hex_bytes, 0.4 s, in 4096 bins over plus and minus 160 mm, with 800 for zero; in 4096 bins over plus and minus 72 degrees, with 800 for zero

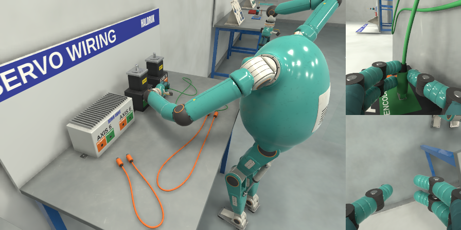R 609 503 1511, -1 100 0, -66 -1 -75, 27, tips 0 -22 145, 12 21 147, -12 21 147. L -41 652 1235, 33 28 90, -11 96 -25, 8, tips 0 13 144, 12 -10 146, -12 -14 146. Base. Camera 699, 0 57 82, 100 0 0

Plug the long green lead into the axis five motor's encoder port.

800800800800800800CA480080080080080080080080080077A7F480D8087D5806FFF800800800800800800800800800800800800
